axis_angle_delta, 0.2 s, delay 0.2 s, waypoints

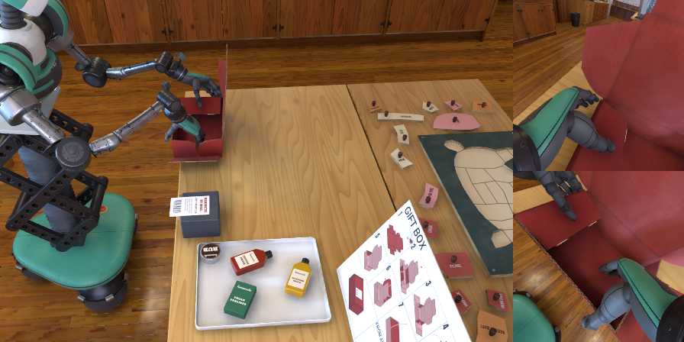R 526 -96 839, -38 12 -92, 89 33 -32, 96, tips 15 -9 123, 21 104 125, 4 106 125, -12 108 121, -28 105 102. L 627 89 872, 38 -61 -69, -78 -61 11, 89, tips 16 3 125, 20 -100 126, 4 -102 125, -12 -102 122, -28 -101 104. Base. Camera 715 -1466 1892, 4 75 -66, 100 -6 -1

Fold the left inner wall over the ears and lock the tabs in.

right position: -0.3 -0.1 -1.3; rotation: -0.25 0.97 0.02 2.7; thumb: 0.0 0.1 0.1; index: 0.0 0.2 0.0; middle: 0.0 0.4 -0.1; ring: -0.4 -0.6 0.2; little: 0.0 0.0 0.0
left position: -0.1 -0.5 -0.7; rotation: 0.32 -0.03 0.95 4.3; gripper: 7.6; thumb: -0.1 -0.6 0.0; index: 0.1 0.7 0.0; middle: 0.0 0.8 0.0; ring: 0.0 0.8 0.0; little: 0.0 0.3 0.1
base: 0.0 0.0 0.0
